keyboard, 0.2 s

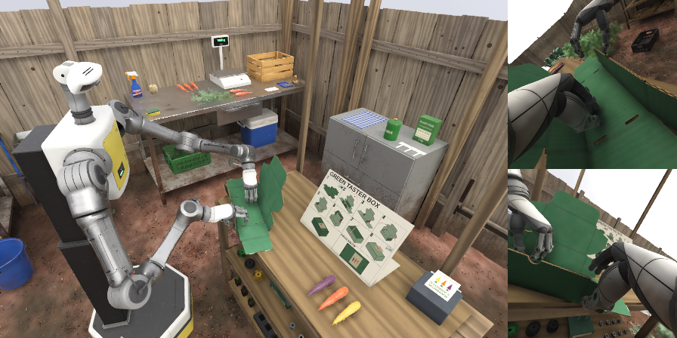R -70 887 891, 48 84 26, 86 -51 4, 58, tips 13 14 134, 25 88 135, 6 88 135, -12 88 131. L -25 929 1077, 2 99 -11, -18 11 98, 12, tips 16 -37 135, 24 -65 135, 7 -65 135, -12 -66 131. Base. Camera 1822, 0 57 82, 100 0 0

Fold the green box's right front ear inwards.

R> d2 f6 s14 i6 e2 j4 x1 L> z6
